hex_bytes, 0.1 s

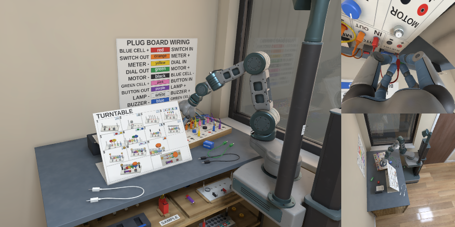R 34 503 1285, -53 81 23, -80 -40 -44, 17, tips 0 -18 158, 18 0 157, 0 18 157, -17 0 157. Base. Camera 610, 1 33 94, 100 -2 0

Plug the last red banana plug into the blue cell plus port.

82A7D7857800800800FC6800800800800800800800800800800800800800800800
